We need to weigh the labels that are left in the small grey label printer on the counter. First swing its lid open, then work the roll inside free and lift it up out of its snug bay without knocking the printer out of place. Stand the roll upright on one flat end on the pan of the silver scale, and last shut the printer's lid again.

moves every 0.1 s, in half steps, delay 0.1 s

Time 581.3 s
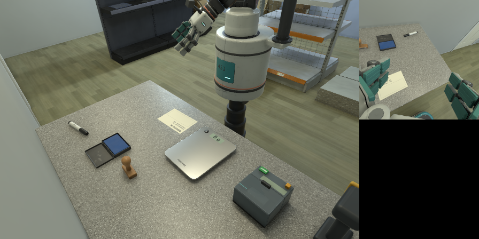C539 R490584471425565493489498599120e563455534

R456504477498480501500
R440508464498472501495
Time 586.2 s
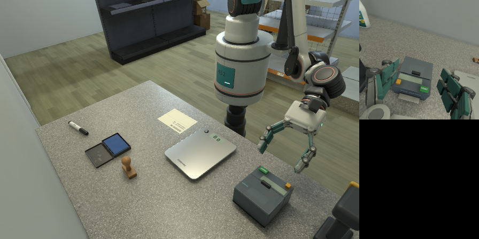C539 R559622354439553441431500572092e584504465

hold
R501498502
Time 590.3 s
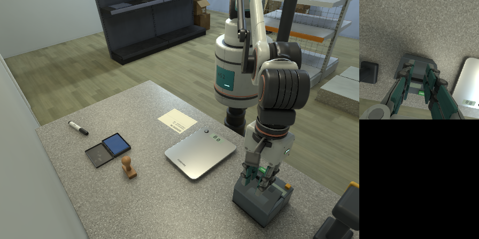C539 R539621336496600497436500577027e557524454

hold
hold
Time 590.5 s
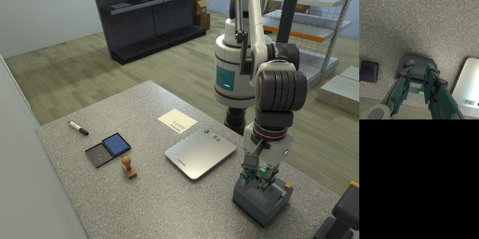C539 R539621336498600498436500577028e556525454

hold
hold
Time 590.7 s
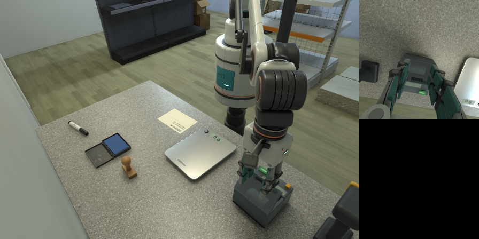C539 R539620336498600498436500577046e556525454

R501496504500500500504
R508488510501500497500
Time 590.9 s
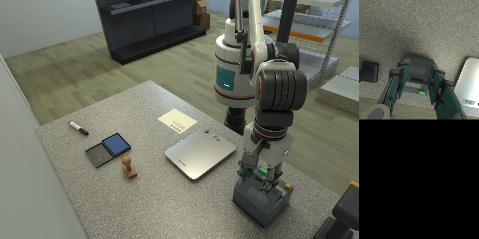C539 R539621336498600498436500577046e556525454

R516480517504500494506
R529478529
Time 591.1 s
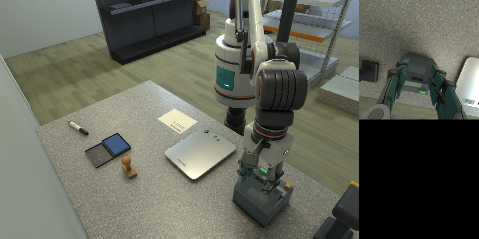C539 R540620336498600498436500577050e557525454

R541484538502500499505
R547494542
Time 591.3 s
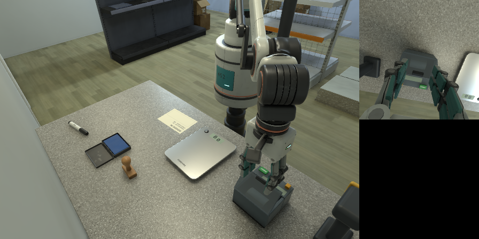C539 R542618339500600500436500577056e557521455

R543504537
R527518526
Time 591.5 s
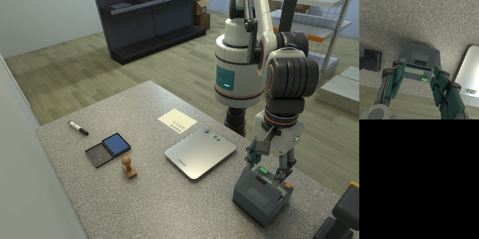C539 R548617343500600500436500577062e560516458

R515528516
R504532505
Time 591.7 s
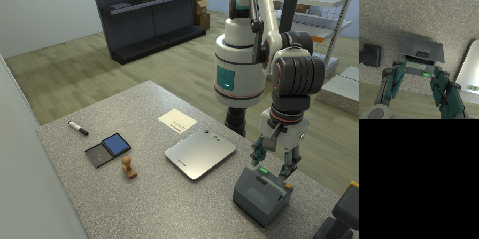C539 R551620346500600500436500577062e561514459

R497528499
R489510494
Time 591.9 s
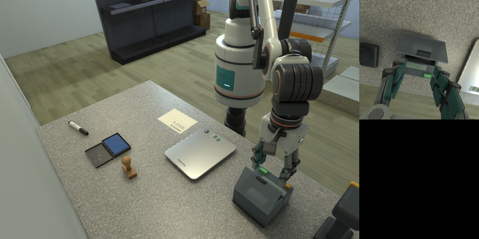C539 R552624346500600500436500577062e561516458

R482488488
R477478485
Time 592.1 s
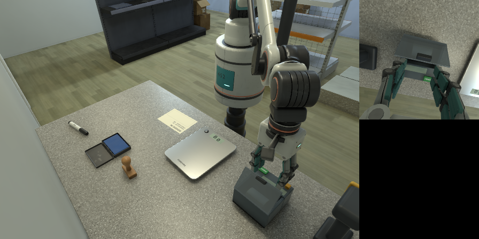C539 R551626345500600500436500577062e561518457

R476476484
R473478481
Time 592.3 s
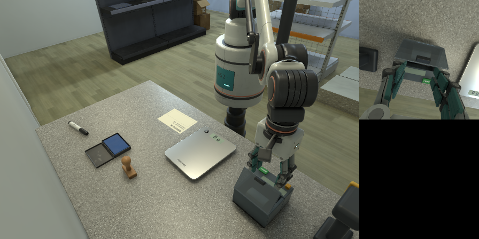C539 R548624343500600500436500577062e560519456

R473484481
R476490482
